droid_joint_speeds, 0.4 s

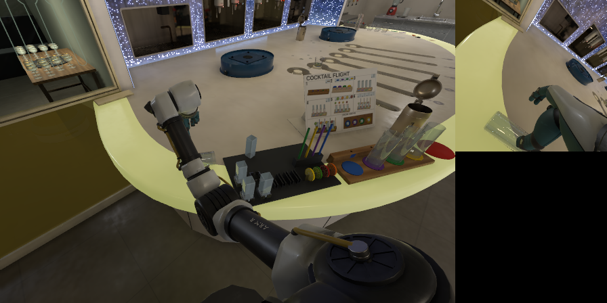R joints 49 0 80 -13 -94 14, 630 -270 159, -2 -2 -100, 94 -34 -1, 76, tips 15 1 125, 24 92 125, 6 93 126, -10 40 66, -21 39 59. Torso joints 405. Base. Head -35 41. Camera 66 -52 595, 60 -43 -67, -58 -81 1

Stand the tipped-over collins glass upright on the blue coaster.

[-0.19, -0.23, -0.08, -0.37, 0.21, 0.12, 0.20, 0.000, 0.000, 0.000, 0.000, 0.000, 0.000, 0.000, 0.000, 0.000, 0.000, 0.000, 0.000, 0.000, 0.000, 0.000, 0.000, 0.000, 0.000, 0.000, 0.00, 0.00]
